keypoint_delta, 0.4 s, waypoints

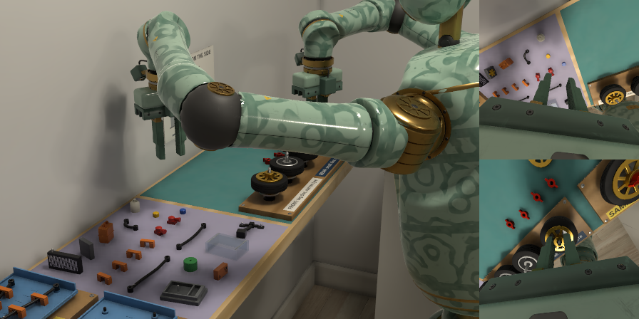R 168 475 1458, 0 100 0, 82 0 58, 18. L -134 427 1161, 0 100 0, 88 0 48, 29. Camera 558, -1 36 93, 100 1 0

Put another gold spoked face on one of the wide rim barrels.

R499501500492499494510499507 L500500500
